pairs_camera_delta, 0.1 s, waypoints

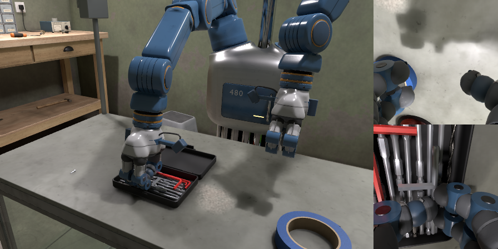R -93 115 591, -11 97 21, -45 14 -88, 0, tips 0 -10 107, 15 7 111, -15 8 112. L 197 43 562, -11 98 19, 45 -12 89, 47, tips 0 36 108, 16 -34 109, -16 -34 109. Camera 1063, 2 -93 -37

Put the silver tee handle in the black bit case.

R: position x=+0 y=-2 z=-1 rotation rx=+0.6 ry=+0.2 rz=-0.3 grip=+1 thumb thumb_x=+0 thumb_y=-1 thumb_z=+0 index index_x=+0 index_y=+1 index_z=+0 middle middle_x=+0 middle_y=+1 middle_z=+0 | L: position x=+0 y=-1 z=+0 thumb thumb_x=+0 thumb_y=+0 thumb_z=+0 index index_x=+0 index_y=+0 index_z=+0 middle middle_x=+0 middle_y=+0 middle_z=+0
